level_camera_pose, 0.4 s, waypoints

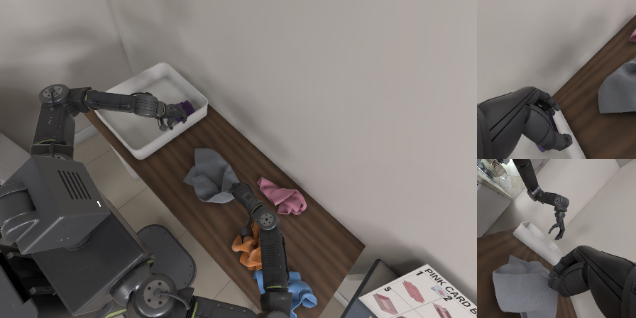R 93 887 306, -29 87 41, -49 -50 71, 0, tips 14 35 103, 18 48 105, 3 46 104, -11 43 103, -24 44 92. L -144 855 581, 0 100 0, -73 0 -68, 43, tips 13 -11 105, 18 -67 105, 3 -67 105, -10 -68 102, -23 -69 92. Base. Camera 1828, 11 89 45, 99 -13 0
R523722327471587541451450571000t500500500i500500500m500500500r500500500l500500500 L464714395500600500427500432043t500500500i500500500m500500500r500500500l500500500 B500500500

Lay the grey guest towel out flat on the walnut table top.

Rt501511496i499493497m500498499r500501500 L470721377500600500403500475043r500501500
